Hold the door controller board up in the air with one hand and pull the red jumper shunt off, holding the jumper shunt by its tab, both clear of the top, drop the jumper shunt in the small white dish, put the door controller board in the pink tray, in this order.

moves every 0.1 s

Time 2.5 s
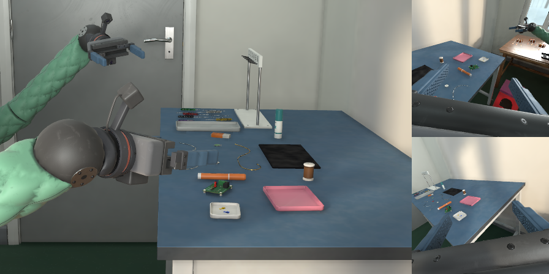C513 R493561484565514574575500434110e348599400 L442550693556518419417514446110e318625736

R499499500500500500495 L499499500
R500496503499501502500 L503502495501502500500
R501491508498502505485 L509506487503504501493
R503485514497503508500 L517511478505507501500
R504482520496505510491 L523516471507510501489
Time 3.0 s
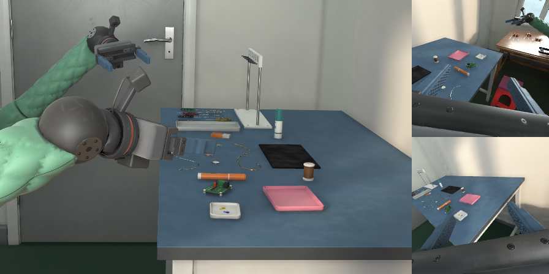C513 R495557488566523571573504431087e352593398 L448554686549523416413516454099e323622739

R506482524495506512500 L527519467508511502500
R506485528494506513490 L528519465508511502495
R507490533494506514500 L528519465508512502500
R508497536495506514490 L527519465508512502495e546476508
R508502538495506513500 L527519466509511502500e548480503
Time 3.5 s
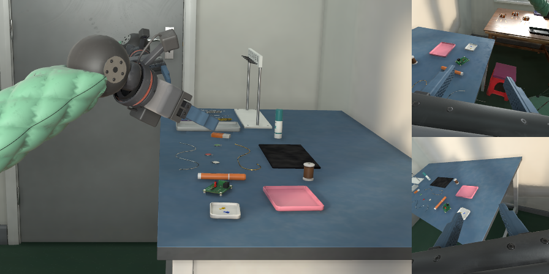C513 R499553506565547560562513423066e372584402 L464566667528538412404517477089e342609747

R507506539495506512500 L526518466509511502500e549481499
R507509539495505511491 L526517468508511502496e550483495
R507511538495505511500 L525517469508511502500e553497482
R507513539495505511491 L526518467508511502495e556505473
R508513539496505511500 L527518466508511502500e555505470
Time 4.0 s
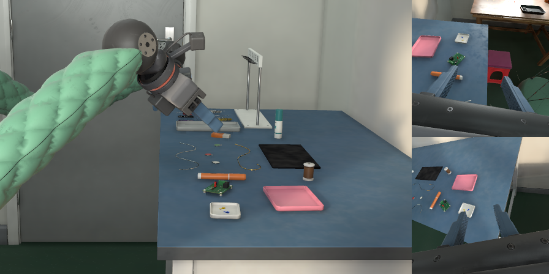C513 R503559526560564549552516416048e395583416 L478576653509551414401514498080e369604742

R508515541496505511492 L527518465508511501495
R507515541496505511500 L527519466508511501500
R507515541495505511492 L527520466508511502497
R507514540495505511500 L527521467508511502500
R507514541496505511491 L527523467508511501500
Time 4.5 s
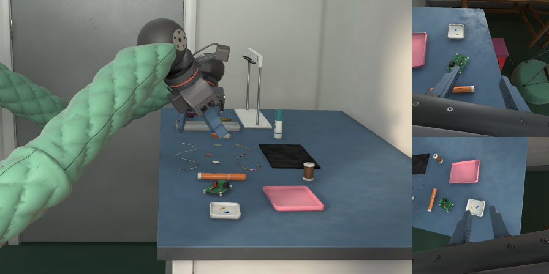C513 R507568549549579537540518410032e416582437 L495588635488562423403508522072e396605725

R507514541496505510500 L526525469508510501500
R507514539496505510493 L524526471507509501500
R507513538496504510500 L523527472507508501500
R505511532496504509497 L520525477506506501500
R503507525497503506500 L515519482504505500500
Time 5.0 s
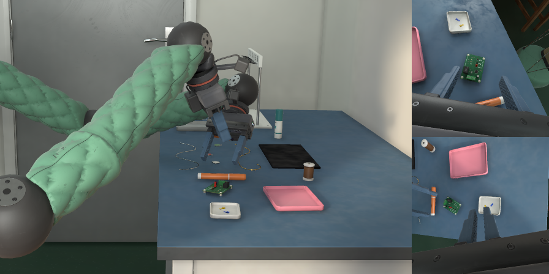C513 R511577571534590526528516405013e430579458 L510604620473571435408500539072e414603707

R501504516499502504500 L508511489502503500500
R500501507 L503503493
R499499501500500500500 L499499497501500499500
R499498498 L499498500
hold
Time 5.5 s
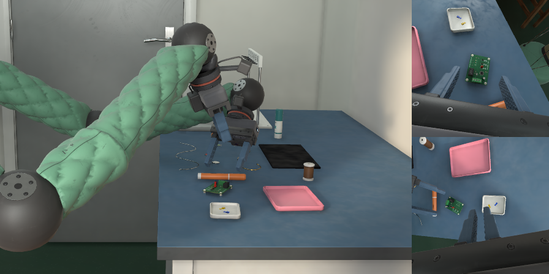C513 R511578574533591525526516405013e433579463 L511606618472572437409500541072e417603704

hold
hold
R498498499 L498497499
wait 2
R499498499
hold
R499498499 L499499499500500500496
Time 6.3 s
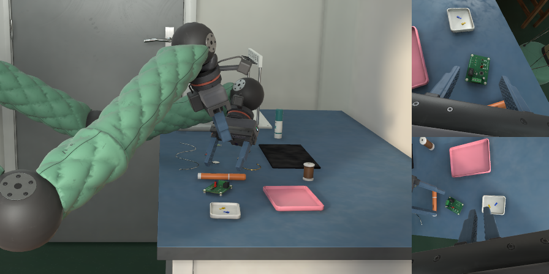C513 R511578574533591525526516405013e432579463 L511606618472572437409500541072e417603704

L499504497
L498511494500500500493
L497515493
L498516494
L498514496
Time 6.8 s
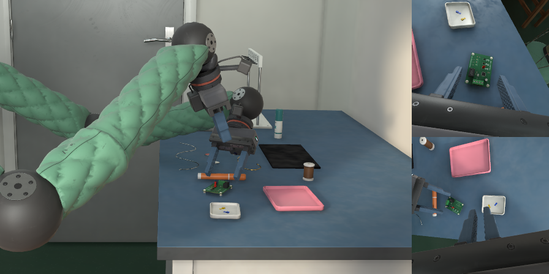C513 R511577574533591525526516405013e432579463 L511613615472572436409500541065e416606703

L498511498
L499507499
L499503499500500500497
L499500499
hold
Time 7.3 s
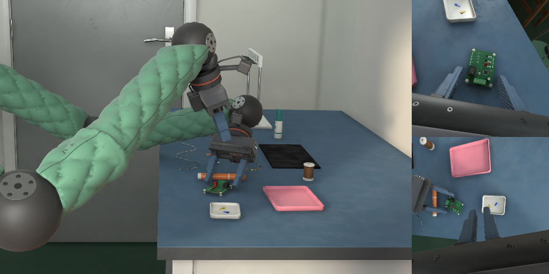C513 R511577574533591525526516405013e432579463 L511617615471572436409500541062e415607702

L499498500500500500460
L499498500500500500460
L499498499500500500490
L499498499500500500490
L499489499501499500490
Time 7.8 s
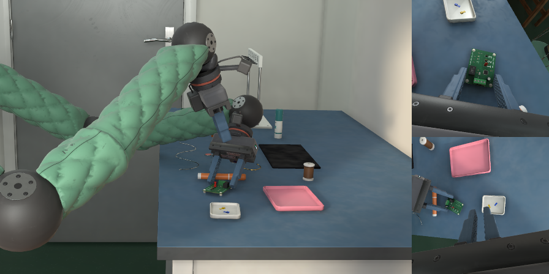C513 R511577574533591525526516405013e432579463 L511617615471572436409500541049e415607702

L499478499501498500500
L500474497501495499500
L501477495502491498500
L501479493503486497500
L501481492503484496500
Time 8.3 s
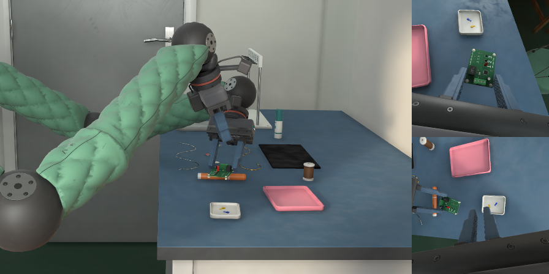C513 R511577574533591525526516405013e432579463 L511606613482575436404501528049e415605705

R500500507 L502482492503483496500
R502502517 L502482492504483496500
R503504528 L502482493504483496500
R504505536e512504533 L502482493504482496500
R503506533e510506532 L502483493504483496500
